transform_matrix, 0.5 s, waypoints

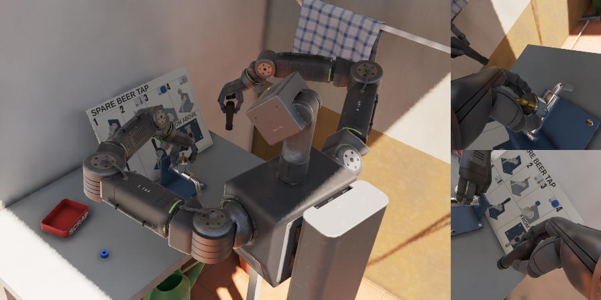R 534 -237 221, 0 0 -100, 79 61 0, 20, tips 14 23 104, 22 56 106, 5 55 105, -8 36 47, -18 35 43. L 502 -28 122, 0 0 -100, 18 98 0, 41, tips 13 -12 105, 20 -66 105, 5 -66 105, -9 -34 56, -18 -33 49. Base. Camera -521 727 1130, 59 -54 -60, -63 -77 6
right matrix: -0.607 0.795 0.001 0.534 0.795 0.607 0.001 -0.237 0.000 0.002 -1.000 0.221; gripper: 0.020; thumb: 0.014 0.023 0.104; index: 0.022 0.056 0.106; middle: 0.005 0.055 0.105; ring: -0.008 0.036 0.047; little: -0.018 0.035 0.043
left matrix: -0.984 0.178 0.002 0.502 0.178 0.984 0.002 -0.028 -0.001 0.003 -1.000 0.122; gripper: 0.041; thumb: 0.013 -0.012 0.105; index: 0.020 -0.066 0.105; middle: 0.005 -0.066 0.105; ring: -0.009 -0.034 0.056; little: -0.018 -0.033 0.049
base: 0.000 0.000 0.000

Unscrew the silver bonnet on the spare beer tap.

right matrix: -0.603 0.798 0.000 0.534 0.798 0.603 -0.001 -0.236 -0.001 -0.001 -1.000 0.221; gripper: 0.006; thumb: 0.015 0.033 0.102; index: 0.020 0.051 0.105; middle: 0.005 0.050 0.104; ring: -0.009 0.035 0.047
left matrix: -0.984 0.178 -0.002 0.503 0.178 0.984 0.002 -0.029 0.002 0.002 -1.000 0.122; gripper: 0.031; thumb: 0.013 -0.017 0.105; index: 0.020 -0.061 0.105; middle: 0.005 -0.061 0.105; ring: -0.009 -0.033 0.056; little: -0.017 -0.032 0.050
